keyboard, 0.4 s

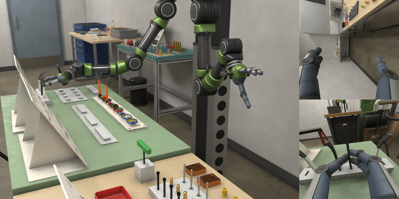R -620 464 1821, -91 23 -35, -36 0 93, 0, tips 0 -8 144, 12 8 146, -12 8 146. L 390 342 1212, 23 31 -92, -7 95 30, 126, tips 0 75 145, 12 -74 147, -12 -74 147. Base. Camera 1429, -1 30 95, 100 2 0

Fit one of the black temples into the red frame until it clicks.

R> d67 r39 s10 e1
